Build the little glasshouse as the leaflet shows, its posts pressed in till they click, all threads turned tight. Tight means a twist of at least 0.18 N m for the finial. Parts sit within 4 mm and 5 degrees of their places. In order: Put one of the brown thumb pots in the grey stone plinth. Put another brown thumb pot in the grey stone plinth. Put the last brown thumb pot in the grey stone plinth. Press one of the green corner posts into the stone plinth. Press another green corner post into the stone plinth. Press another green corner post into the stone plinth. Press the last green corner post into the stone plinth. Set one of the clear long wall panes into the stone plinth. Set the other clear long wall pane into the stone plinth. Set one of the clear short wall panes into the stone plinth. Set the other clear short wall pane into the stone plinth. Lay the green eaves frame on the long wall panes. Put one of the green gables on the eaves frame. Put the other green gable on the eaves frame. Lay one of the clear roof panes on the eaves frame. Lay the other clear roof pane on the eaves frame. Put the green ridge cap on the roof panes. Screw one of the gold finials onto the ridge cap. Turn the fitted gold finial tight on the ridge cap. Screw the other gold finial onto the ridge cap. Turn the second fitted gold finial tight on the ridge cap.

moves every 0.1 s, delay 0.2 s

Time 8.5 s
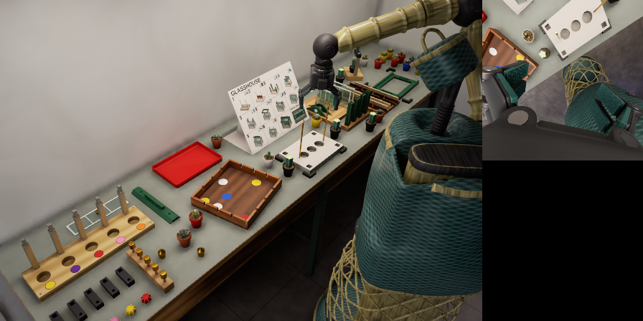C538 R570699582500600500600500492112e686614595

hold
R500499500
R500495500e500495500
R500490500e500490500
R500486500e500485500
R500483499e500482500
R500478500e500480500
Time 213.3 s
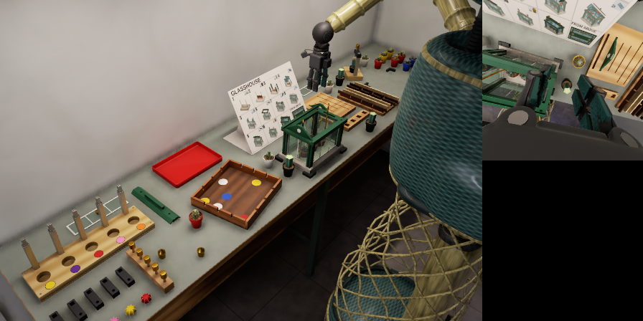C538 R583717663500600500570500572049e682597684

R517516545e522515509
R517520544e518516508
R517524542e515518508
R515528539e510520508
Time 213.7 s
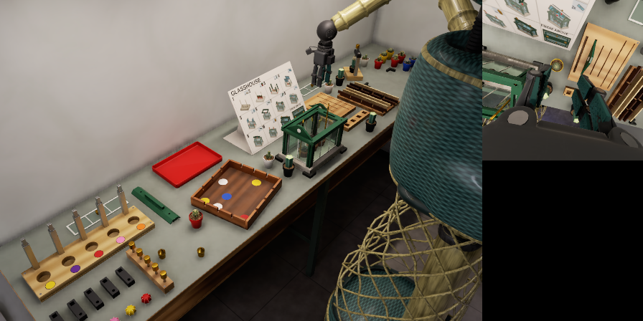C538 R592725685500600499569500572049e696606689

R513533535e505521508
R510539528e500523508
R508543521e496524508
R505540512e491520506
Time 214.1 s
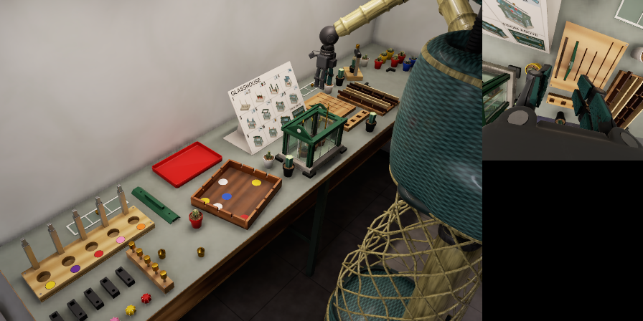C538 R598740701500600499569500572049e698616693

R502535505e492518505
R500527501
R500519500
R500509499
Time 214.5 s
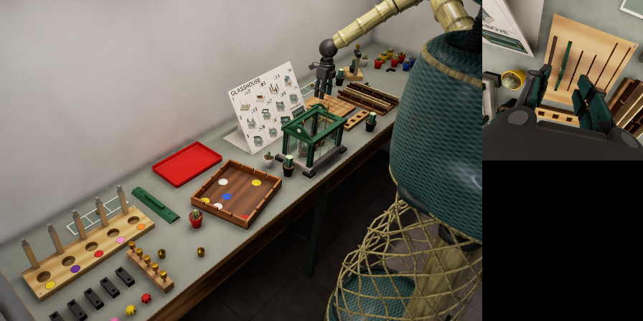C538 R600754705500600500570500572049e696623695

hold
hold
hold
hold
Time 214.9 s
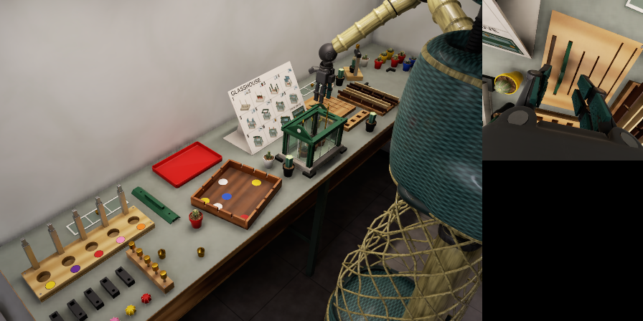C538 R600758705500600500569500572049e694625696

R499500499
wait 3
R499507499500500500475
R499516498
R499523499
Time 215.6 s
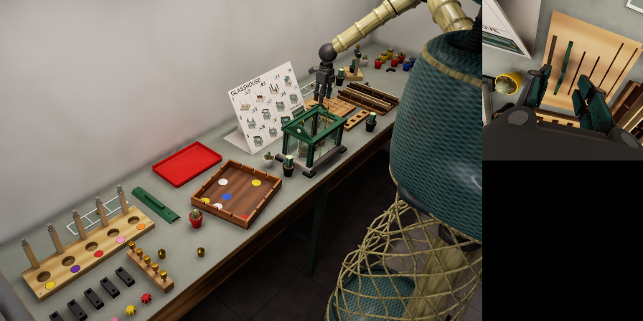C538 R600758705500600500569500572049e694625696

R499525500e492516503
R500522499
R501517499
R500508500
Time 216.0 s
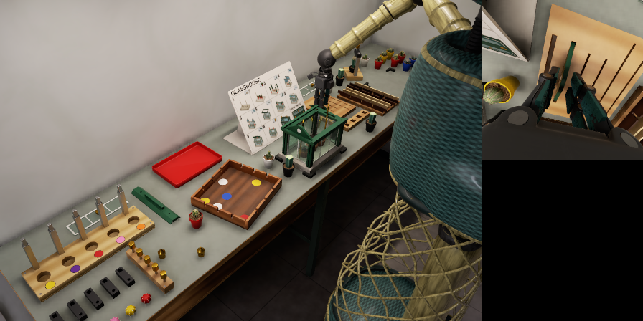C538 R599768704500600500569500572024e689632697

hold
R499499499
R500499499501500500476
hold
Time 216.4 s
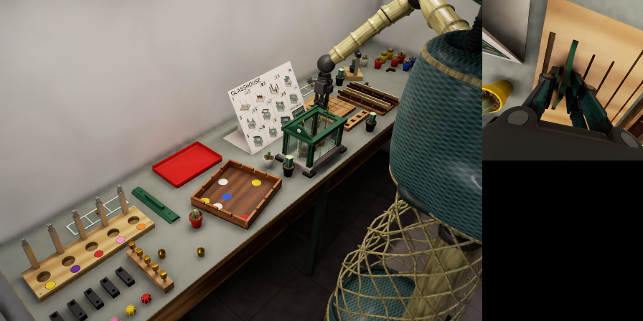C538 R599771704500600500569500572024e688633697

hold
hold
R500498500
R500490500
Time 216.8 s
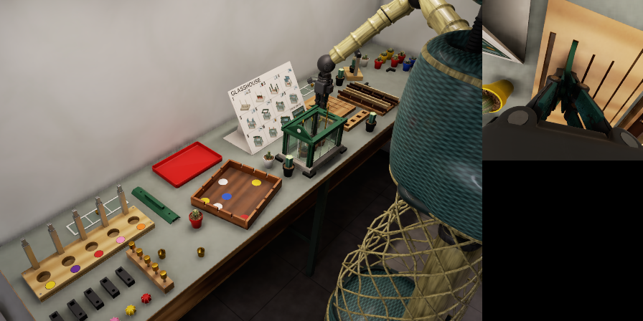C538 R599771704500600501569499572007e688632697

R500480499
R500476499e509488498
R500478499e510492499
R500488499e505495499
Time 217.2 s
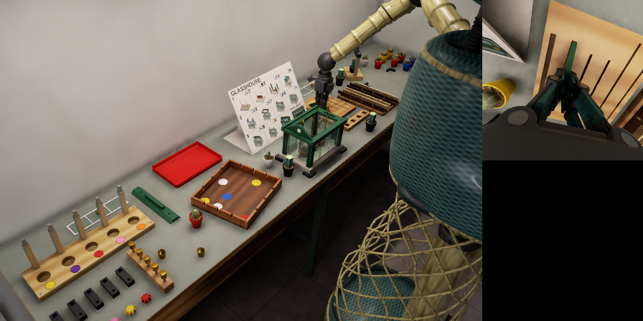C538 R599767705500600501569499572007e689630696

R499496500
hold
hold
R500489499
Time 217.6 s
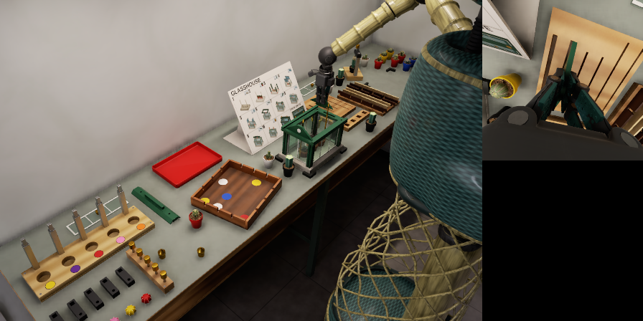C538 R599762704500600501569499572007e692627696

R500478498
R499465495e512482496
R499456491e516479495
R499452486e515475493
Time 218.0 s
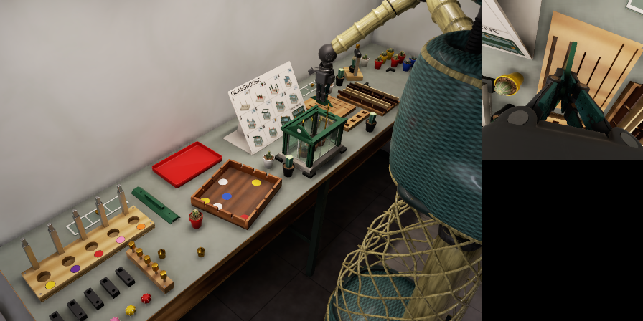C538 R599755704500600501569499572007e695622695

R498452480e514475492
R497454473
R498458466
R497464460e504477491
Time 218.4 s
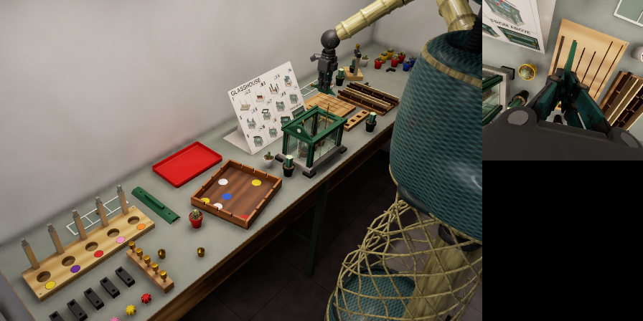C538 R599737699500600501569499572007e700614692

R497470455499500500500e501481492
R496477452e497482492
R496482449e491482491
R496487447e486483491
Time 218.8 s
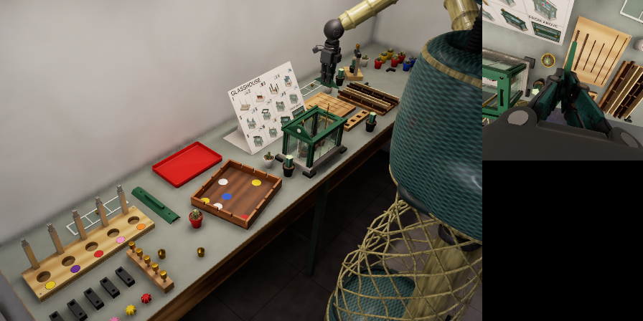C538 R598721682500600501570499572007e702603688

R496491446e482484492
R496494446e479486492
R496498447e476487491
R497502454e475491492
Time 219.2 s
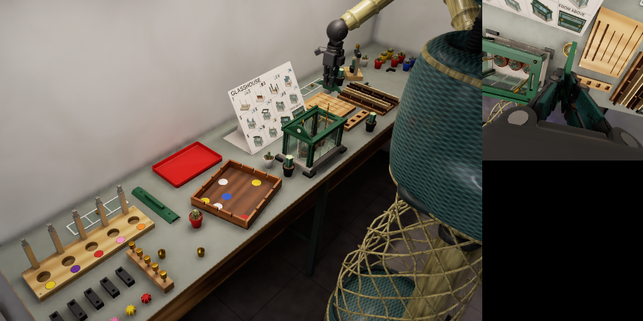C538 R596715660500600501570499572007e697595684

R497506463e476495495
R498512477e481501499
R500516490e487506501
R500511498
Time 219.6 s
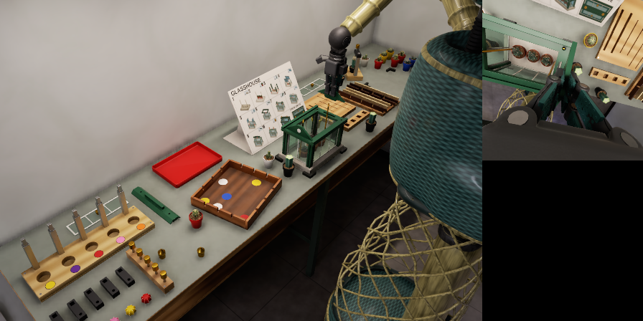C538 R595716638500600501570499572007e684591681

hold
hold
hold
R500502500
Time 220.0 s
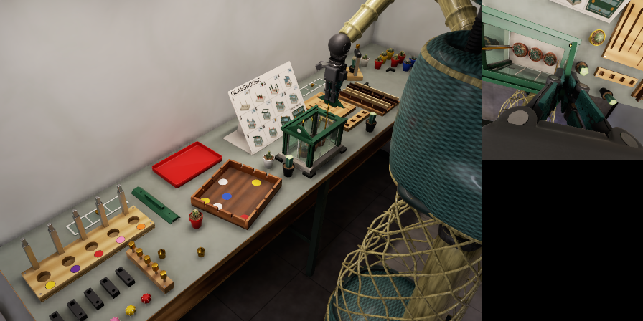C538 R595720637500600500570500572007e682592681

R501505501
R501510501499500500500
R500515500
R499517500e491510504
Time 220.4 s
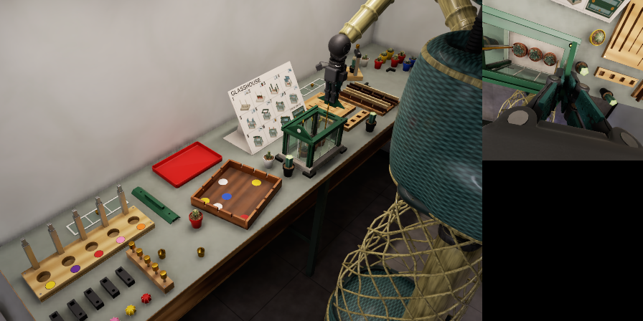C538 R595721637500600500570500572007e682592681

R499517500e491509503
R499515499502500501500e491506502
R499512498503500503500e492502500
R499508499
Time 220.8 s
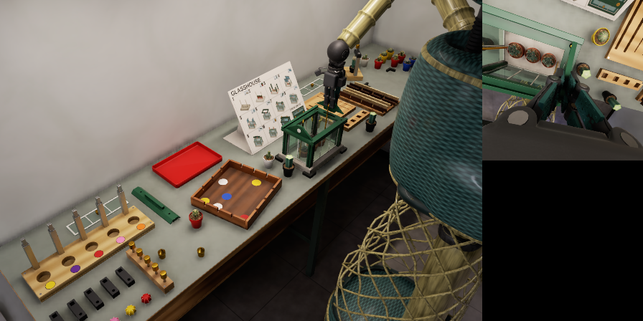C538 R595729638500600500570500572007e677597683

R499505500
R500502500
R501502501
R501503501
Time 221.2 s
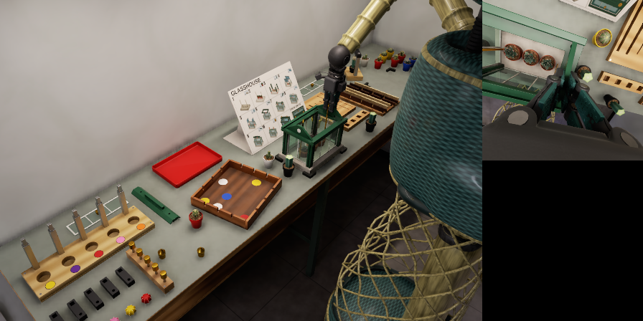C538 R595732637498600502569500572007e676597683

R501503502
R502503502
R502503502
R502503501
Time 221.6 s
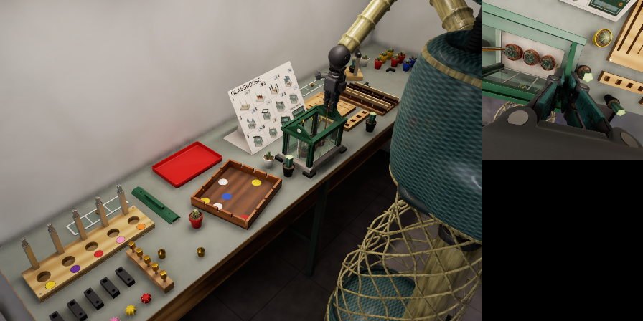C538 R595732638497600501570501572007e677597683

R501502499
R501501498500500499500
R500502497
R499502498499500499500
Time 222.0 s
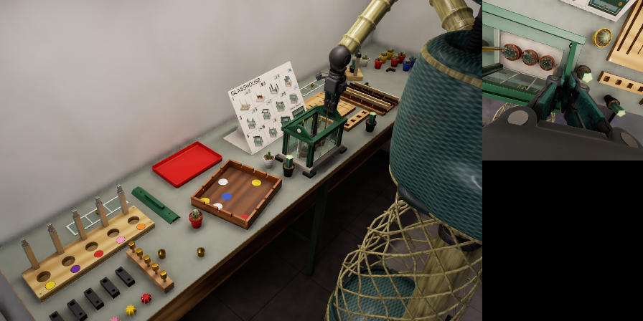C538 R595733638497600502570501572007e676598683

R499502500499500499500
R499502500499500499500
hold
hold
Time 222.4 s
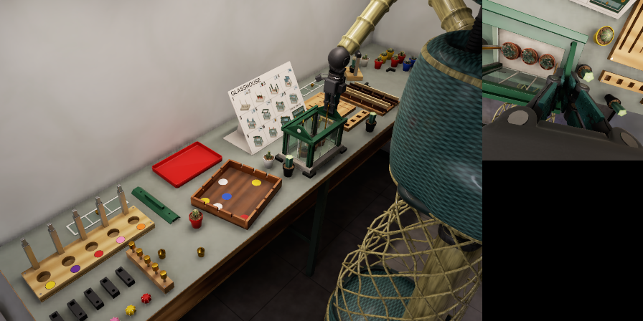C538 R595734637499600501570500572007e675598683

hold
R500501500
R499503500499500499513
R499503500
hold
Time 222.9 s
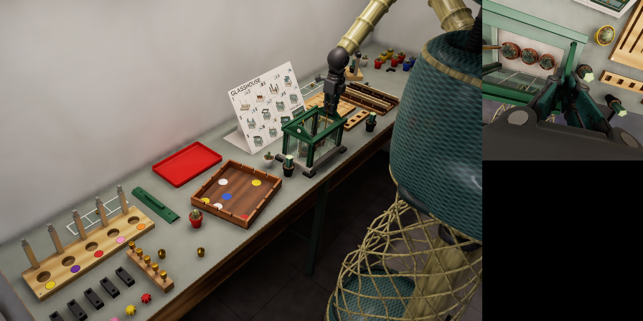C538 R595735637499600500570500572008e675599683

hold
hold
hold
hold
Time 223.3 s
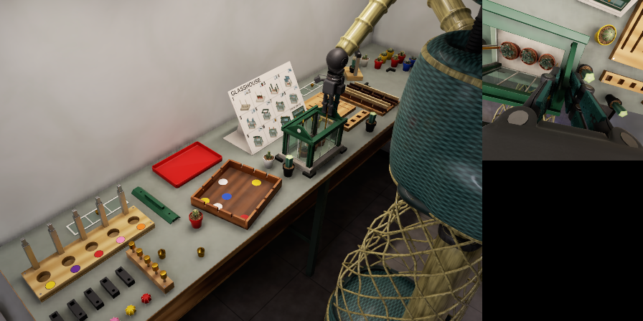C538 R595735637500600499570500572020e674599684

R500490500
R500478500500500500529e513491498
R500466500e520486496
R500460505e525483495
R500465521e531489499
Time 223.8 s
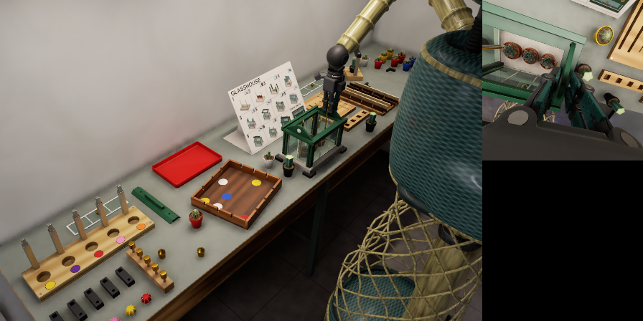C538 R595731638500600500570500572021e677597683

R500475538e533499503
R501487549e530507506
R501494552e525509507
R501498552e521512508
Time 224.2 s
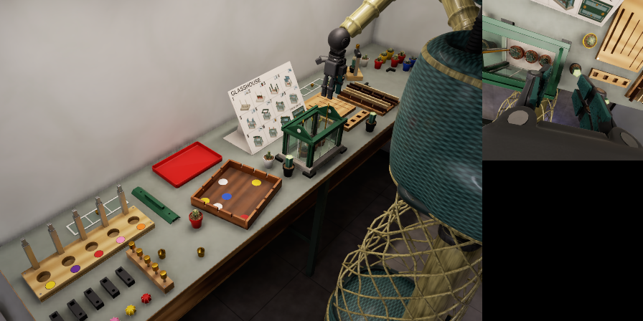C538 R595715649500600499570501572049e693594683

R501499552501500500500e518513507
R501500552e514512506
R501501552e511512506
R501503552e508512505
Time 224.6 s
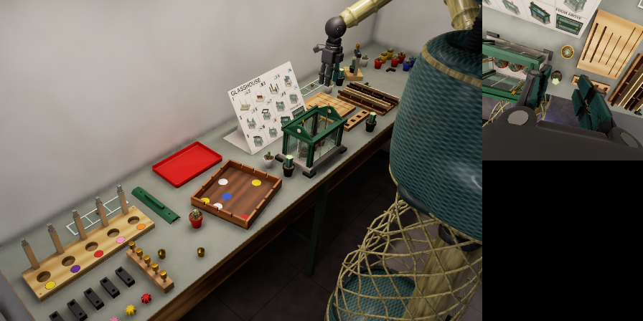C538 R596714672500600499570501572049e702600686

R501504552e506513505
R500503552e503514506
R500503552
R501506551
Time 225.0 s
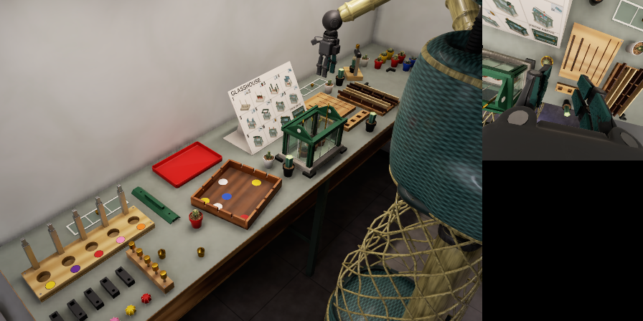C538 R596715696500600499570501572049e705606689

R501507551
R500508551e494516506
R500509551e492518507
R501511550e490517506
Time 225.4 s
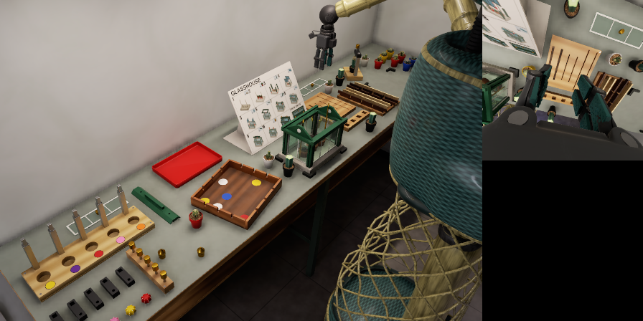C538 R597718719500600499570501572049e703612691

R501513550e487518506
R500516549e484521506
R500518548e482522506
R500522546e480525506
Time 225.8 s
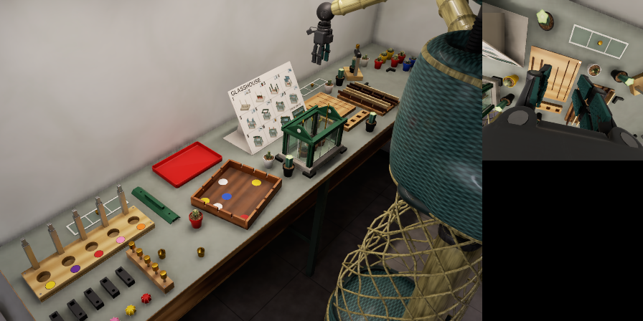C538 R598723741500600499570501572049e697620694

R500526545e478528505
R500532541e476532505
R499536537e474534504
R499541529e476536503
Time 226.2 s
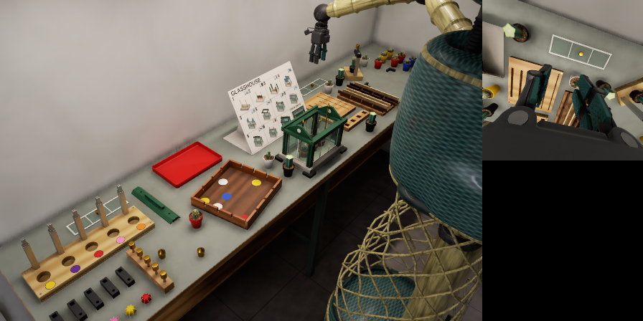C538 R598732759500600499570501572049e690629696

R499544522
R499542513
R499536506
R499528501
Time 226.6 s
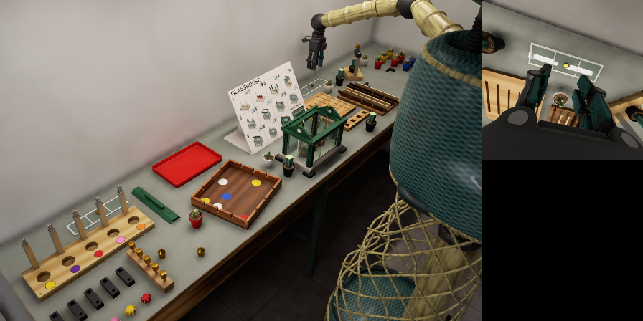C538 R598751774500600499570501572049e678648697

R499520499
R499510499
hold
hold
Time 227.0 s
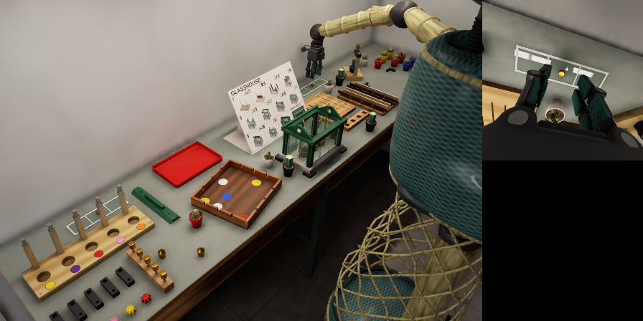C538 R598763775500600499570501572049e675654697

hold
R500507498501499500486
R500516497e500510501
R500523497e498517500
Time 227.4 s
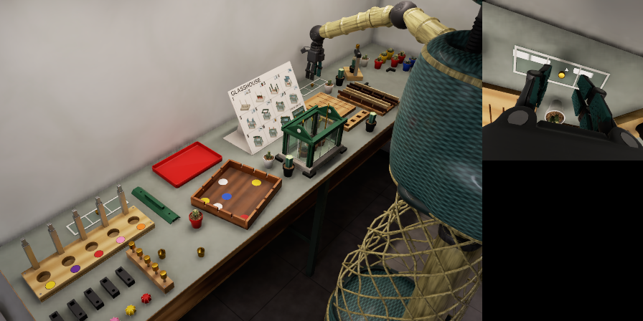C538 R598763775500600500569500572049e675654697

R501525498
R500521498
R500515499
R500507499
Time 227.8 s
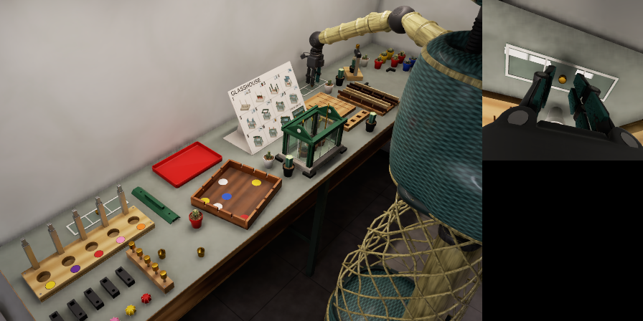C538 R598773774500600500569500573035e673661697

R500502499
hold
R500500499500500499465
hold
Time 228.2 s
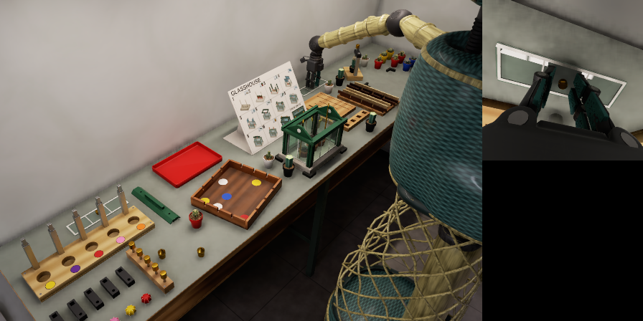C538 R599776774500600500569500573035e672663697

R499499499
hold
R500497499
R500489500
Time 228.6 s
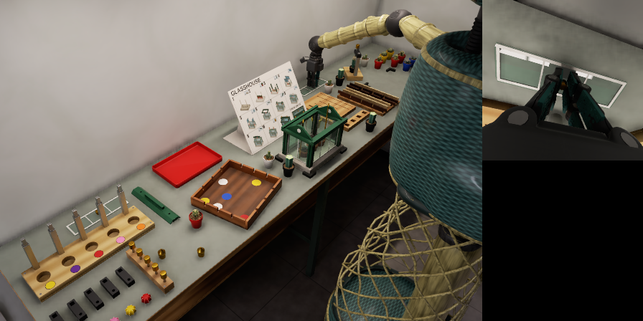C538 R598776774501600500569499572011e672663696

R500479500
R500475499
R500477499
R499487499
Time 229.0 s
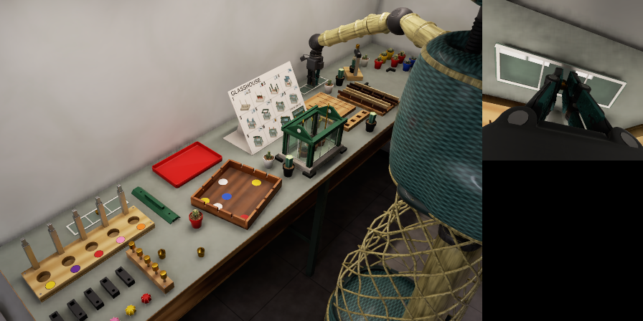C538 R599771774501600501569499572011e674658697

R499496500500500500500
hold
hold
R500488498
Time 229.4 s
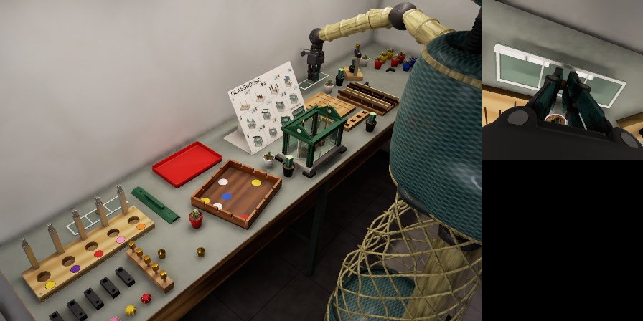C538 R598766774501600500569499572011e674655697

R499476497e510486501
R499462495
R499454492499500499500
R497449487498500498500
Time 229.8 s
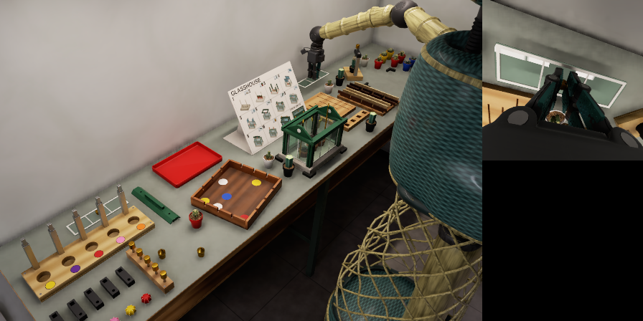C538 R598760774500600501569499572011e678649698

R495448482497500497500e509469497
R494450476496500497500e510470496
R494453470496500496500e507471496
R493456465496500496500e505470495
